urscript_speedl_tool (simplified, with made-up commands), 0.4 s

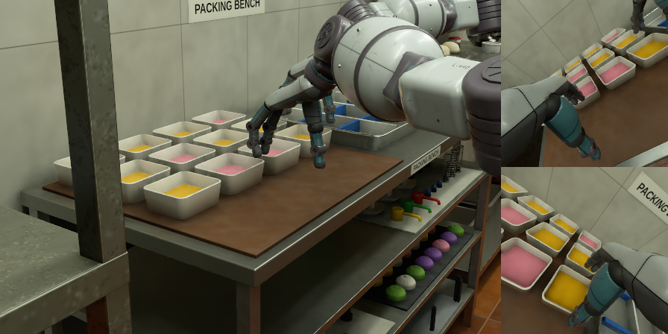R 138 374 1510, -1 100 1, -81 -1 59, 111, tips 22 -8 153, 30 124 154, 5 124 154. L 76 371 1171, -2 100 0, 82 1 -58, 111, tips 21 8 153, 30 -123 155, 5 -124 154. Base. Camera 479, 0 32 95, 100 0 0

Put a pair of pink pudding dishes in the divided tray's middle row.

right: speedl(in_tool([0.000, 0.000, 0.000, 0.00, 0.00, 0.00]), a=5)
right: rq_move(16)
right: set_thumb([0.000, 0.000, 0.000])
right: set_index([0.000, 0.000, 0.000])
right: set_middle([0.000, 0.000, 0.000])
left: speedl(in_tool([0.000, 0.000, 0.000, 0.00, 0.00, 0.00]), a=5)
left: rq_move(17)
left: set_thumb([0.000, 0.000, 0.000])
left: set_index([0.000, 0.000, 0.000])
left: set_middle([0.000, 0.000, 0.000])
set_base([0.196, 0.004, -0.007])
